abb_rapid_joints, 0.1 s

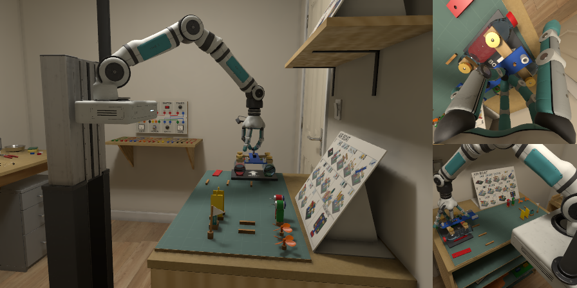R joints -31 52 82 0 46 32, 596 318 1008, -1 0 -100, 100 -3 -1, 11, tips 0 -13 146, 95 -31 143, 7 11 146, -9 11 146, -100 -33 140. Torso joints 861. Base. Camera 600 -1149 1245, -12 98 -15, 99 12 1
MoveAbsJ [-30.6,52.2,81.6,0.0,46.5,32.1], vmax, fine, tool0;
g_MoveTo 11.0;
Set_thumb [0.0,-12.6,146.2];
Set_index [95.0,-30.5,143.3];
Set_middle [7.4,11.2,146.0];
Set_ring [-9.1,11.4,146.1];
Set_little [-100.0,-32.8,139.9];
Set_torso [860.7];
Set_base [0.0,0.0,0.0];

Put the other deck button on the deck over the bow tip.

MoveAbsJ [-32.3,54.5,78.0,0.1,47.5,29.9], vmax, fine, tool0;
g_MoveTo 0.0;
Set_thumb [0.0,-1.8,140.5];
Set_index [99.4,-31.9,140.1];
Set_middle [1.9,3.2,140.6];
Set_ring [-4.4,4.7,142.0];
Set_little [-100.1,-32.5,140.1];
Set_base [0.3,0.1,0.0];
